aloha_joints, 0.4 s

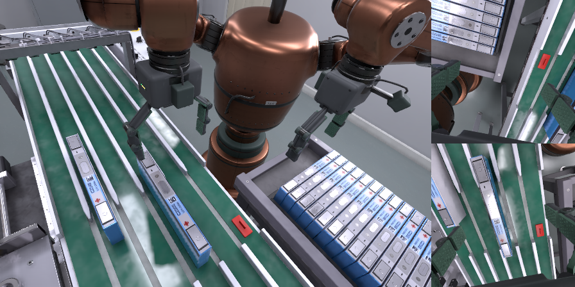R joints 121 57 -93 59 -66 100 -19, 688 -217 225, 0 0 -100, -71 71 0, 135. L joints 122 53 -77 91 118 -99 112, 624 94 233, 0 -1 -100, 71 -71 0, 138. Torso joints 251. Camera 1016 -113 577, -70 -2 -71, -15 98 11
[2.136, 0.926, -1.352, 1.595, 2.068, -1.725, 1.961, 1.00, 2.105, 0.998, -1.620, 1.027, -1.147, 1.753, -0.325, 0.98, 0.251]

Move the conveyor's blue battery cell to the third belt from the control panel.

[2.139, 0.926, -1.351, 1.595, 2.068, -1.726, 1.962, 1.00, 2.134, 1.012, -1.648, 1.047, -1.121, 1.760, -0.317, 1.00, 0.250]
